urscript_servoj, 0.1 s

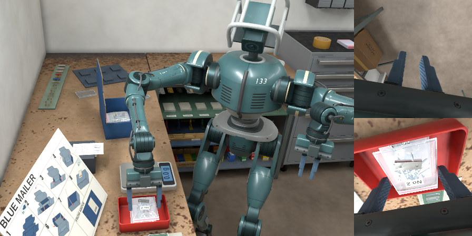R joints 95 29 -109 65 100 -58 2, 642 -174 52, 28 18 -94, -54 84 0, 81. L joints 104 71 -88 123 93 -93 52, 403 290 172, 20 0 -98, 1 100 0, 24. Torso joints 315. Base. Camera 1482 214 913, -82 -29 -50, -37 93 6
servoj([1.6638, 0.5016, -1.8986, 1.1391, 1.7523, -1.0090, 0.0401]) # right
rq_move(67) # right
servoj([1.8066, 1.2319, -1.5334, 2.1421, 1.6165, -1.6186, 0.9025]) # left
rq_move(198) # left
set_torso([0.315])
set_base([0.000, 0.000, 0.0000])

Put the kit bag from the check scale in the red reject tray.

servoj([1.6236, 0.4963, -1.8997, 1.1284, 1.7303, -0.9747, 0.0406]) # right
rq_move(76) # right
set_base([0.000, 0.000, 0.0003])
